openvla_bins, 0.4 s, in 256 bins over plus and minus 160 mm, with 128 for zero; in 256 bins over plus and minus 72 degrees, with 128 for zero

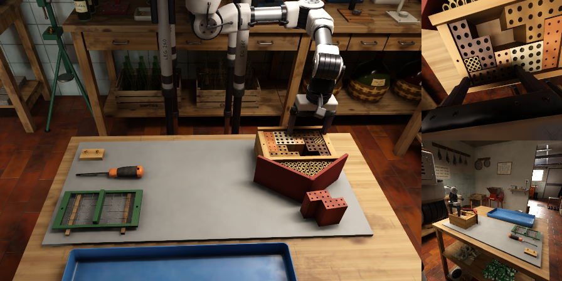R 301 -32 995, -3 74 68, -100 1 -5, 98. Base. Camera 754, 2 -74 -67

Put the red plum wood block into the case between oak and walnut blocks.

128 123 123 128 128 128 228 128 128 128
